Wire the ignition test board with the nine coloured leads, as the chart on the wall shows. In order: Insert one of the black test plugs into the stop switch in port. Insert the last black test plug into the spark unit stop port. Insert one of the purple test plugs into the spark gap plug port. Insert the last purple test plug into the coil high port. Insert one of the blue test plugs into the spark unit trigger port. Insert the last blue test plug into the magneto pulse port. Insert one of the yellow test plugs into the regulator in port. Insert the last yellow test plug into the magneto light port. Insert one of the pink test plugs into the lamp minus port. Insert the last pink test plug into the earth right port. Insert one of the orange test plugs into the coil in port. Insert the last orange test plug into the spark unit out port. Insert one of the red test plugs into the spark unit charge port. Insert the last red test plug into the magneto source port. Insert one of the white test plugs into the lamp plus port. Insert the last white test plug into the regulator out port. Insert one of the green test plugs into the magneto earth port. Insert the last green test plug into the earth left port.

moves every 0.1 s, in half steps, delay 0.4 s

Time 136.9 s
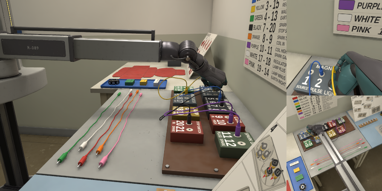C517 R574560476513584553595505470000t518536605i519556603m507533571r492529564l483531557e515519457

R504520498501500502500
Rt501523482i503485489m500500499
hold
hold
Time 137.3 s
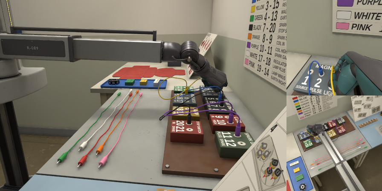C517 R574561476510583555595508470000t519536605i520555602m507533571r492529564l483531557e517520456

R502506499t501520484i503486491
R502504499t500519485i502488493
R502500499t500518486
R501496497t500517487i502489494
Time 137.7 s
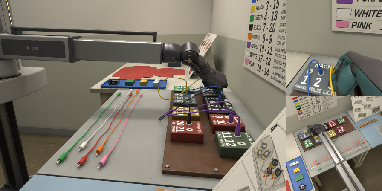C517 R574562476510583556595509470000t519537605i520555602m507533570r492529564l483531557e517521455

R501494497t501516487i502490494
R502496499
Rt502515488i502490494
hold
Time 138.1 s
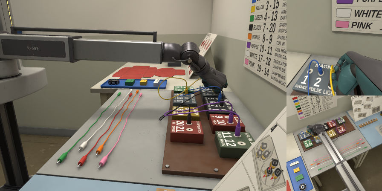C517 R574562476510583555595509470000t518537605i520556603m507533570r492529564l483531557e517520455

Rt502512492i502493496
R501500497t501504498i501497499r500500499
Rt500499500i499500500r500500499l501500500
Ri499501500r499500500l499500500
R500502500r499500500l500500501
Rt500499499i500502500r500500501l500500501
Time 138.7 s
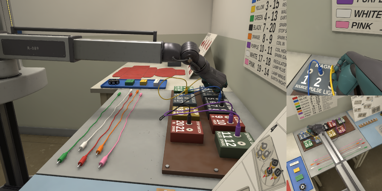C517 R574562476510583555595509470000t517537605i520556603m507533570r492529564l483531557e516520455

Rt500496500i499503501r501500500l501500500
Rt500492501i498508502m500500505r500500503l501500504
Rt500494500i498508502m500501507r499501505
Ri499505501m499502511r499501506l500501509
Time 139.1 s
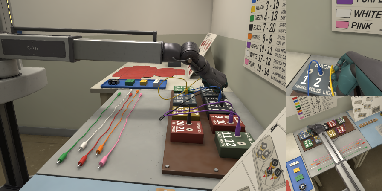C517 R574562476510583555595509470000t517536605i519557603m507533570r492529564l482531557e517520455

R499496494t501500499m499502507l500501506
R502480479m500502505r500501503
R502462462m500501503r500501503l500501502
R503444448m500501503r500501503l500501502
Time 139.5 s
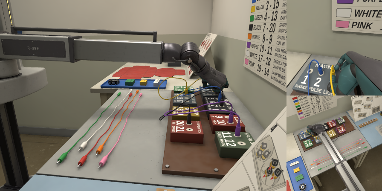C517 R574562476510583555595509470004t517530605i518564605m507533574r492529567l482530560e516520456

R498434442498500501500m500501503r499501503l500501502
R481440440490498502500m500501503l500501502
R460458441482498504500r500500502l500501502
R440478435474498505500m500501502
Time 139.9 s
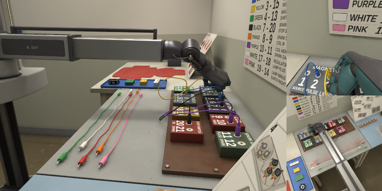C517 R574558472510583555595509470006t518529604i518566605m507535582r492531573l482531565e517516452

R431496431468496508500r500500501
R438502441471496509500r500500501l501500503
R452504454478498506500
R459504459480498505500l500500501
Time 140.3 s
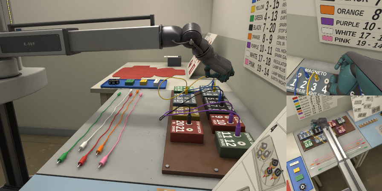C517 R570546459508587549595508470006t518529604i518566605m507536585r491532576l482533568e514504443

R458504460481498507500l500500501
R444506449475498507500
R428508434468498508500
R419508425465496510500
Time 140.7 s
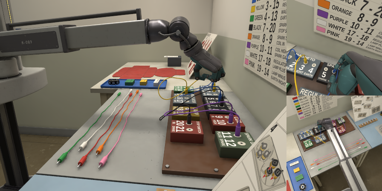C517 R557546445504595531595506470007t518530604i518566605m507536586r491532578l482533570e503501439

R419510425463496510500
R422510426463496510500
R422510426463498510500
R419510425463498510500
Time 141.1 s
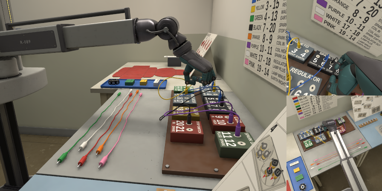C517 R547547435500599516595505470007t518530604i518566605m507537586r491532578l482533570e493500437

R420510427465496510500
R420512427465496510500
R421514428463498510500
R423516428463498510500
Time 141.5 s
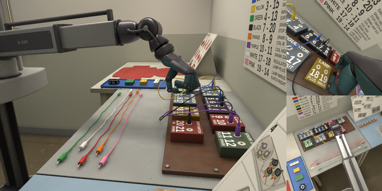C517 R527550416493599486596503472007t518530604i518566605m507537586r491532578l482532570e479502434

R425520427465496510500
R423528428465496510500
R426534430464498508500
R426538430467498509500
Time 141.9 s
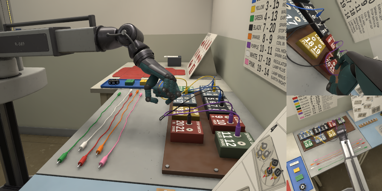C517 R510552398488591460596501473007t518530604i518566605m507537586r491532578l482532570e464506431

R429540431467496509500
R437538439470496507500
R445534446475498507500
R454526457478500506500
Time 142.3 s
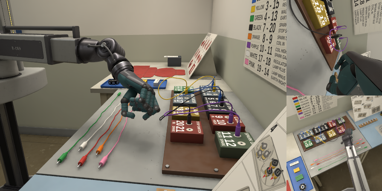C517 R493557382484577438597500476007t518530604i518566605m507537586r491532578l482532570e450516427

R469518470484498503500
R484510483
hold
R502502499
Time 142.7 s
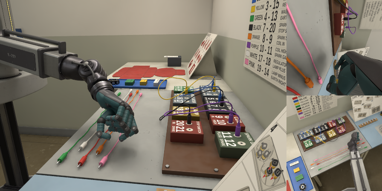C517 R479564367482560422597500478007t518530604i518566605m507537586r491532578l482532570e438528422

hold
R502502499
R499510503501496502500
R497520503503492501500
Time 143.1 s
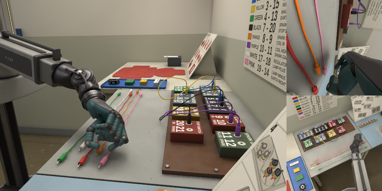C517 R475566363482554418598500479007t518530604i518566605m507537586r491532578l482532570e434532420

R499528503504492500500
R501532502504494500500
R500530500
R500522500
R500512500
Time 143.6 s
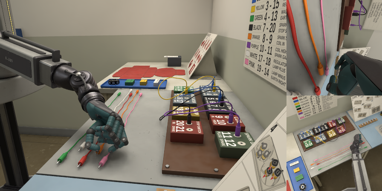C517 R474568363484555418598500481007t518530604i518566605m507537586r491532578l482532570e433533420

hold
hold
hold
Rt500502500i500498499
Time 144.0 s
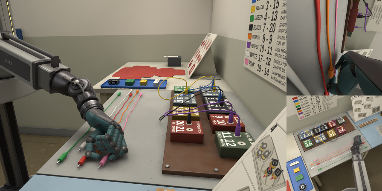C517 R474574364486556418599501484007t517530604i518566605m507537586r491532578l482532570e432537419

Rt501505500i501495499
hold
hold
Rt500502500i501495499
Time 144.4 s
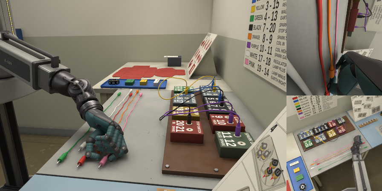C517 R474574364487556419599500484007t517530604i518566605m507537586r491532578l482532570e432537419

Ri501495499
Rt500501500
Rt500502500i501495499
Rt500502500i501495499
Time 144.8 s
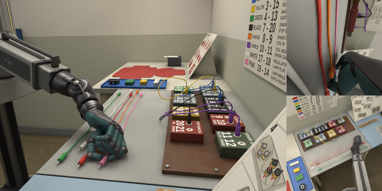C517 R474574364487556419599500484001t517534604i518564605m507537586r491532578l482532570e432537419

Rt500503500
Rt501501500i501495498
Rt501500499i501497498
Rt501502497i501495497m500498497r500499496l501499497
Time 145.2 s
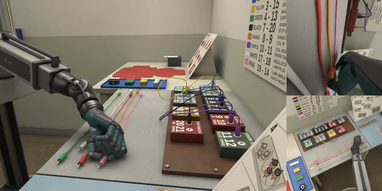C517 R474574364487556419599500484000t517536604i518562605m507537586r491532578l482532570e432537420

Rt501504497i501493497m500498496
R500504500i501494497m500498496r500499496l502499496
R500498500t500505498i501494497m500498496r500499496l502500496
R502492499i501494497m500498496r500499496l502500496
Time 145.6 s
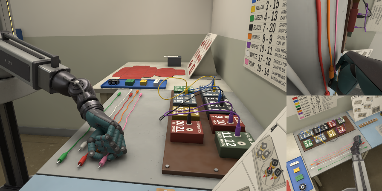C517 R474574364487556419599500484000t517537604i518561604m507537586r491532578l482532570e432537420

R502482499i501496499m500499496r500499496l501499496
R502478499t501503498i501498499m500499496r500499496l500499496
R502474499t501502499i500499500m500499496r500499496l500500497
R502476499m500500497r500500496l500501499
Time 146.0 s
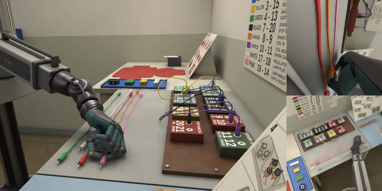C517 R474574364487557419599501484000t517537603i519559603m507534581r492530574l483531565e432537420

R500486500t500503499i500498500l500500501
Ri500497499m500501500
R502500499
hold
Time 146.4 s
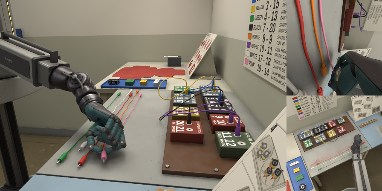C517 R474569364486557419599501484000t518537604i519559604m507532576r492529569l483531560e432533420

R502500499
hold
R505498502503502497500
R513492509507508492500m500500501r499500500l501501502
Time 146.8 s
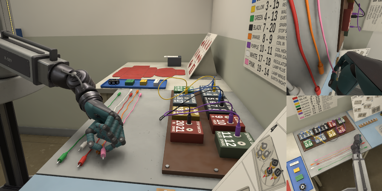C517 R474568364486556419599501484000t518537604i519559604m507533575r492529568l483531560e432532420

R523486516512514488500
R530482522517518484500
R533480524520522482500i500498499m500500501r500500499
R536480525522524481500r500500499
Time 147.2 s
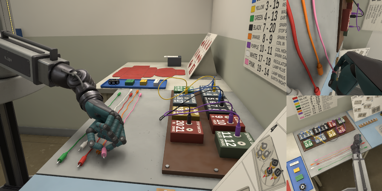C517 R475567364486558420598499483000t517537604i519559604m507533575r492529568l483531561e432532420

R537480527521524479500m500500501l501500502
R537478527521522479500t500504498
R537478527523522478500t501505497i501497498m500500499r500500498l501500500
R537478527524522480500m500500498r500500496l501500499
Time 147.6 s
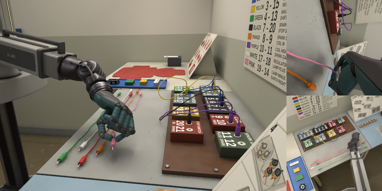C517 R481564370483570431594491468000t517537604i519559604m507533576r492529570l483531561e439527422

R537478527522524481500m500500497
R536480525521524479500r500500496l501500499
R536478525523522478500t500505497i500496498m500500497r500500496l500500499
R534478526523522478500t500506496i500495498m500499497r500500496l500500498
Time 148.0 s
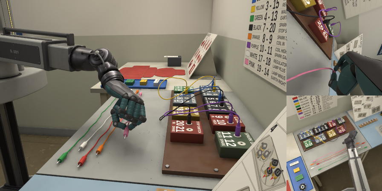C517 R489559377485583447585483450000t518538604i519559604m507533576r492530570l483531561e447520425

R537478527523524478500m500499497r500500496
R537480527522522481500i501495498l501500499
R537480527522522481500
R537478527523522478500m500500499
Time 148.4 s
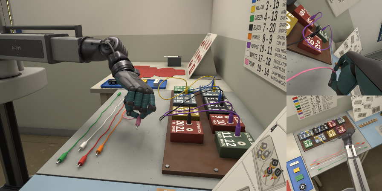C517 R496555383491593465572481433000t518538604i519559604m507533573r492529566l483531559e454514427

R537478527523524478500
R536480525524524480500
R538482526523522478500
R537486527523522478500
